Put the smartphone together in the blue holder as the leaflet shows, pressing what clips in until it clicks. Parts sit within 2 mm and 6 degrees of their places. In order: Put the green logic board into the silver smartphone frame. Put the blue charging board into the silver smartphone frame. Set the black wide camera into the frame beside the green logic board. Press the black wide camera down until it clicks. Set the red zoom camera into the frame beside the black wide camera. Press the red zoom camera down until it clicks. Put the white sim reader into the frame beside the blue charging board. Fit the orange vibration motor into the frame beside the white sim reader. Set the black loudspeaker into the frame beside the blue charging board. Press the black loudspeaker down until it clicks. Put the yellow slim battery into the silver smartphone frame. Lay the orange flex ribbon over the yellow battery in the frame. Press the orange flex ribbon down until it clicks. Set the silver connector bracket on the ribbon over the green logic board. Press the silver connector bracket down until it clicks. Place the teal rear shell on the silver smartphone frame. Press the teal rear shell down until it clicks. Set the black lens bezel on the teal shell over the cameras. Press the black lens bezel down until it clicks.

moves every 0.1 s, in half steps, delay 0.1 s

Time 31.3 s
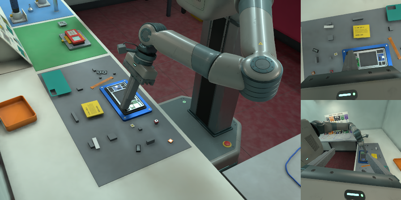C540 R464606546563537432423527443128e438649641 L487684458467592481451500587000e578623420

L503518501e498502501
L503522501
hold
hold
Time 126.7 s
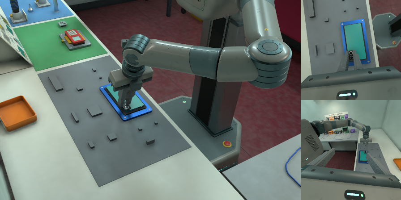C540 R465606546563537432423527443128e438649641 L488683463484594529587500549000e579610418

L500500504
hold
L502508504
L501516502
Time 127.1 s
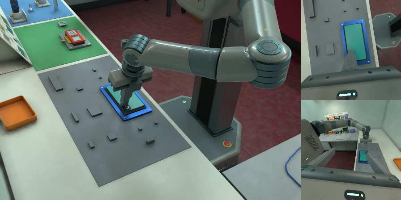C540 R464606546563537432423527443128e438649641 L487684463484594529587500549000e579610418

L503522501
L503528501
L503530501
hold
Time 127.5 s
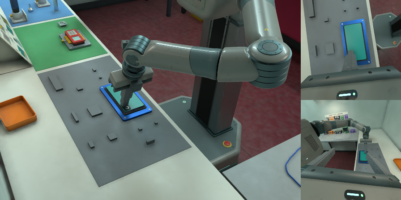C540 R465606546563537432423527443128e438649641 L487684463483594529587501549000e579611418

hold
hold
L503504501e496494500
L503476501
L506442504
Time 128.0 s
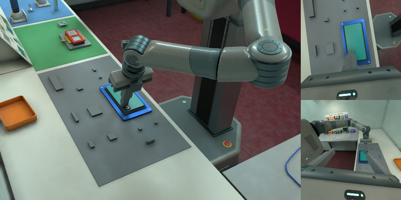C540 R465606546563537432423527443128e438649641 L487684463483594529587500549000e579610418

L509408505500500500540
L515390511499500503540
L520392513500500500540
L522412513500500500540
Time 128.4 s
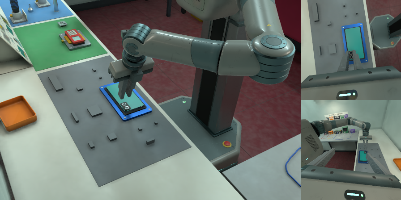C540 R465606546563537432423527443128e438649641 L489671464483594529587500549040e581604417

L522434511500500500540
L515460509500500500520
hold
L504490505
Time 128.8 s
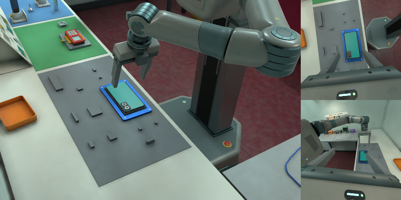C540 R464606546563537432423527443128e438649641 L492661466483594529587500549090e583601417

hold
hold
hold
hold
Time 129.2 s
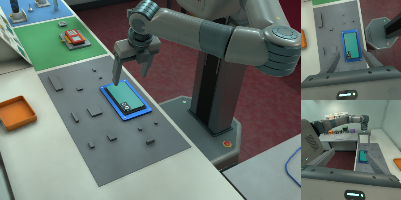C540 R464606546563537432423527443128e438649641 L492660466483594529587500549090e583600417

hold
hold
hold
hold
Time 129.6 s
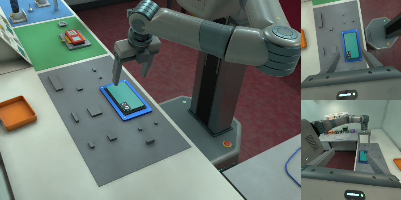C540 R465606546563537432423527443128e438649641 L492660466483594529587500549090e583600417

hold
hold
hold
hold
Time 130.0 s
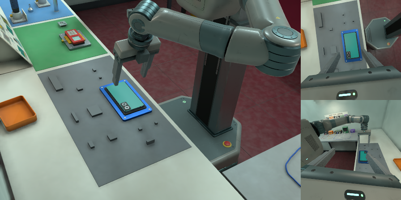C540 R465606546563537432423527443128e438649641 L492660466483594529587500549090e583600417

done
